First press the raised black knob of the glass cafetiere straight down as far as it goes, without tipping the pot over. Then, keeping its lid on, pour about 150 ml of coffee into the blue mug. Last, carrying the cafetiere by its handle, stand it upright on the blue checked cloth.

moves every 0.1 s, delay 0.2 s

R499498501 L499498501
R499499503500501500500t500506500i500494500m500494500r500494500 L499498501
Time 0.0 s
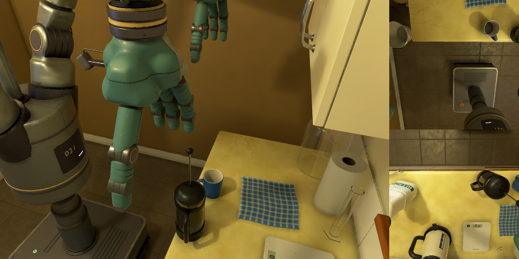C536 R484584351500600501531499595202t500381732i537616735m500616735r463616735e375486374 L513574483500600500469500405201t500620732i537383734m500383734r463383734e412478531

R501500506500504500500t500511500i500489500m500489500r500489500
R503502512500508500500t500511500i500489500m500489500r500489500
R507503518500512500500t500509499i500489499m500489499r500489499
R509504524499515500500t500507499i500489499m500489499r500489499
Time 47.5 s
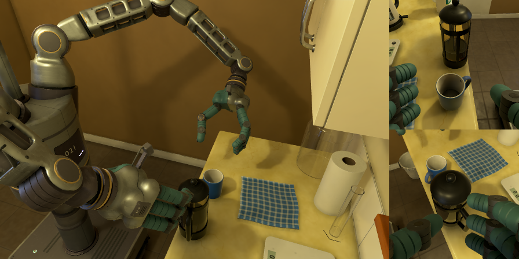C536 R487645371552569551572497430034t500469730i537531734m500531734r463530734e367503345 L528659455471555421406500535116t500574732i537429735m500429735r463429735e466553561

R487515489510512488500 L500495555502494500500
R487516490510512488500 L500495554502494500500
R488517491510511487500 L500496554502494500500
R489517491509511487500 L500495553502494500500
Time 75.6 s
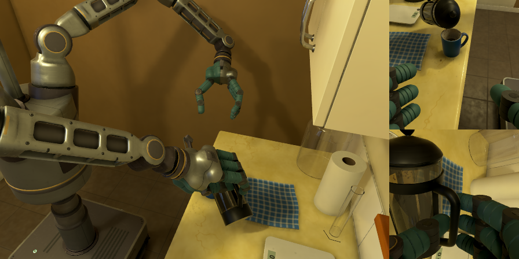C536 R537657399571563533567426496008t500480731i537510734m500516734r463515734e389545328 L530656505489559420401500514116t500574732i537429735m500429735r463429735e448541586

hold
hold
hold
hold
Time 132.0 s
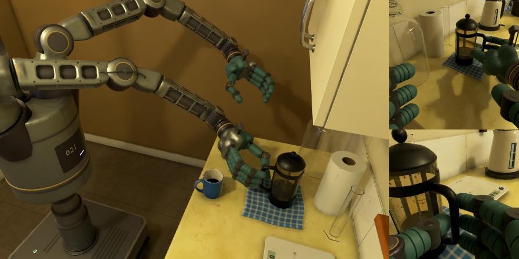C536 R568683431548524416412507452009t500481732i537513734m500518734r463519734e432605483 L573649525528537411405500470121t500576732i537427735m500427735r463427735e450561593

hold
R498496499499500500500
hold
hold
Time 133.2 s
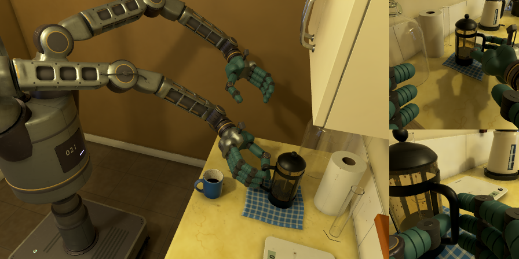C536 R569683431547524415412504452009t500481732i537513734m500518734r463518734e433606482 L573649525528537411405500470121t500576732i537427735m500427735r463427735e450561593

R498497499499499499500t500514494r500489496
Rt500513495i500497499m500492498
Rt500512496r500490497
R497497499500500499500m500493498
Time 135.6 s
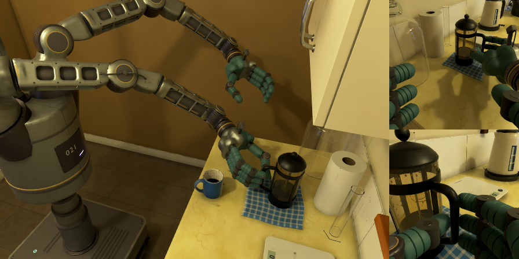C536 R569683431547524415412502452012t500480733i537516735m500519735r463518734e432606482 L573649525528537411405500470121t500576732i537427735m500427735r463427735e450561593

R498498499t500498500i500502500m500502500r500503500
Rt500497500i500503500m500503500r500503500
Rt500494500i500506500m500505500r500506500
Rt500495499i500506500r500503500
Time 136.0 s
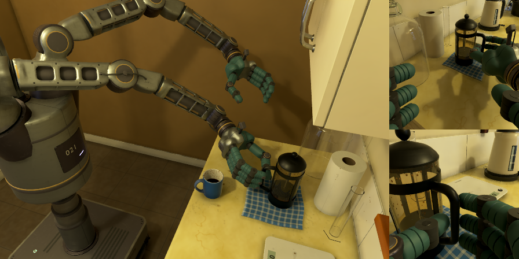C536 R569683431547524415412502452015t500478733i537517735m500521735r463521735e433606481 L573649525528537411405500470121t500576732i537427735m500427735r463427735e450561593

Rt500497499m500502499
Rm500499499
hold
hold
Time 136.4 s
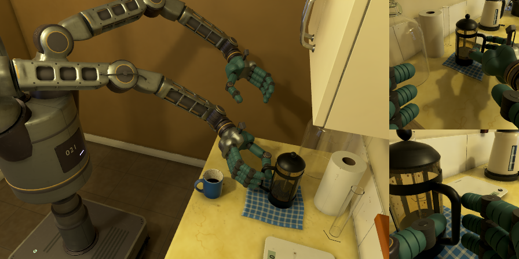C536 R569683431547524415412502452024t500473732i537523735m500525735r463524735e433606481 L573649525528537411405500470121t500576732i537427735m500427735r463427735e450561593

hold
hold
hold
hold
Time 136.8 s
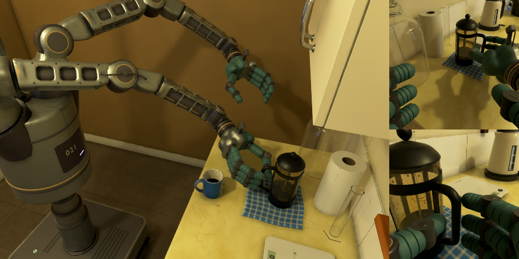C536 R569683431547524415412502452023t500473732i537524735m500524734r463524735e433606481 L573649525528537411405500470121t500576732i537427735m500427735r463427735e450561593

R496497500
R495497500
R494496503
R493495505
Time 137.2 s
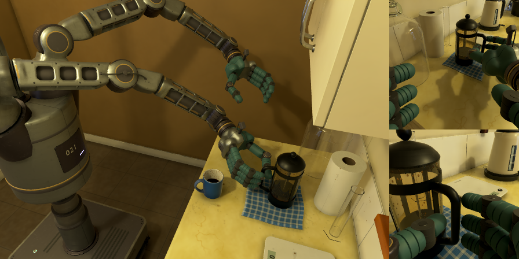C536 R568683431547524415412502452023t500473732i537524735m500524734r463524735e433606482 L573649525528537411405500470121t500576732i537427735m500427735r463427735e450561593

R493495507
R492494508
R491493510
R490491513
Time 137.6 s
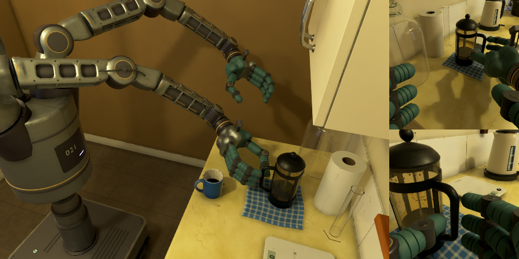C536 R566682433547524415413502452023t500473732i537524735m500524734r463524735e431603485 L573649525528537411404500470121t500576732i537427735m500427735r463427735e450561593

R487488514
R486484514
R483476512
R481469509e489472518
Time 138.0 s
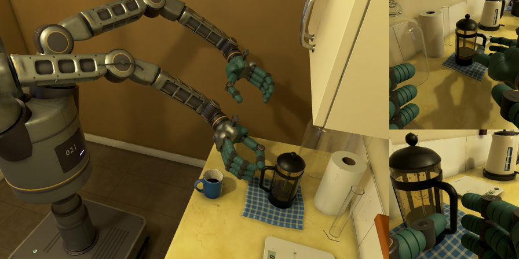C536 R563679439548524416413502451023t500473732i537524735m500524734r463524735e429599490 L573649525527537411404500470121t500576732i537427735m500427735r463427735e450561593

R478464508e487468520
R477462507e486468518
R478463507500502500500
R480466506
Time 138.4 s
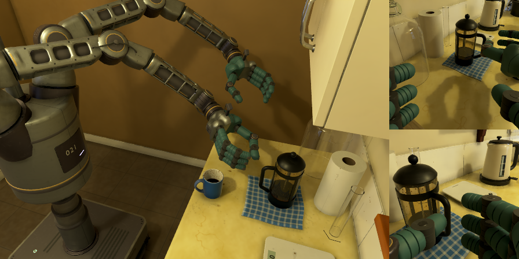C536 R555667443549524416413502450023t500473732i537524735m500524734r463524735e423584500 L573649525527537411404500471121t500576732i537427735m500427735r463427735e450562593

R483471505
R486475504
R488480503
R490484502
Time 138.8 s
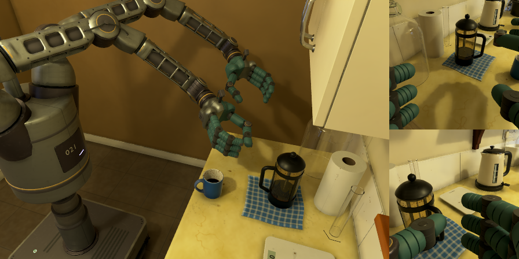C536 R548655446548524416413503451023t500473732i537524735m500524734r463524735e415569506 L573649525527537411404500471121t500576732i537427735m500427735r463427735e450562592

R493488501
R495492500
R497495499
hold
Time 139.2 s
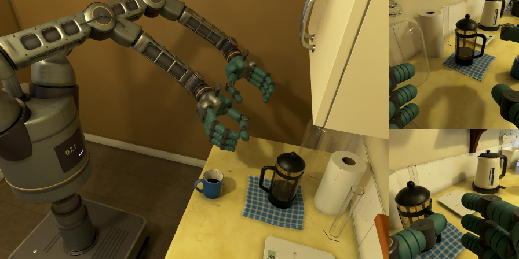C536 R545650447548524416413502451023t500473732i537524735m500524734r463524735e412563508 L573649525528537411404500470121t500576732i537427735m500427735r463427735e450561593

hold
hold
hold
hold
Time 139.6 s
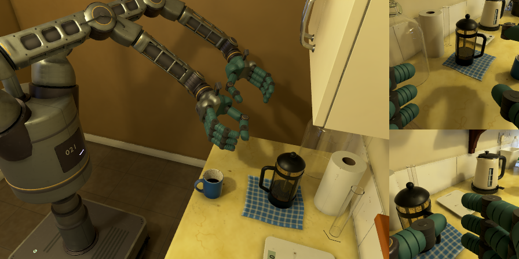C536 R544649447547524415412502452023t500473732i537524735m500524734r463524735e412563508 L573649525528537411405500470121t500576732i537427735m500427735r463427735e450561593

R498499500
hold
hold
R499498499
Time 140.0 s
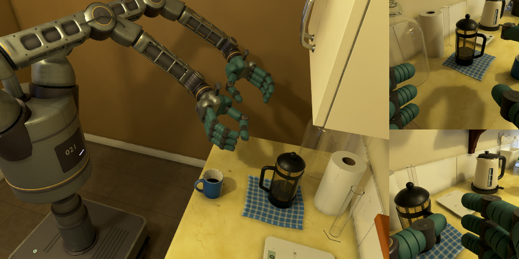C536 R544650448547524415412502452023t500473732i537524735m500524734r463524735e412563508 L573649525528537411405500470121t500576732i537427735m500427735r463427735e450561593

hold
hold
hold
hold
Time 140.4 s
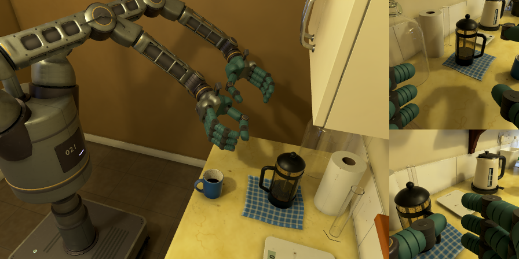C536 R544650447547524415412502452023t500473732i537524735m500524734r463524735e413563508 L573649525528537411405500470121t500576732i537427735m500427735r463427735e450561593

hold
hold
hold
hold
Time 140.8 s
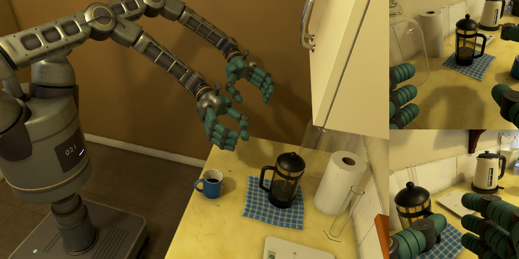C536 R544650448547524415412502452023t500473732i537524735m500524734r463524735e413563508 L573649525528537411405500470121t500576732i537427735m500427735r463427735e450561593

hold
hold
hold
hold
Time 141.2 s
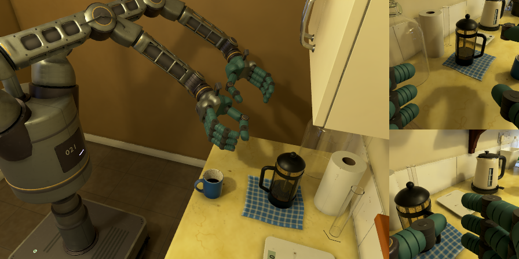C536 R544650447547524415412502452023t500473732i537524735m500524734r463524735e413563508 L573649525528537411405500470121t500576732i537427735m500427735r463427735e450561593

hold
hold
hold
hold
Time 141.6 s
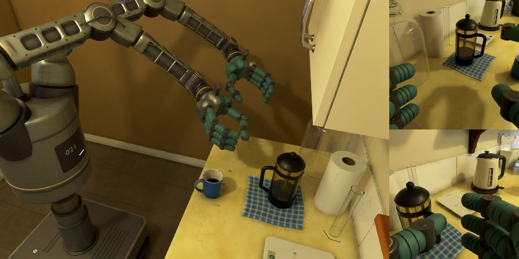C536 R544650447547524415412502452023t500473732i537524735m500524734r463524735e413563508 L573649525528537411405500470121t500576732i537427735m500427735r463427735e450561593

done
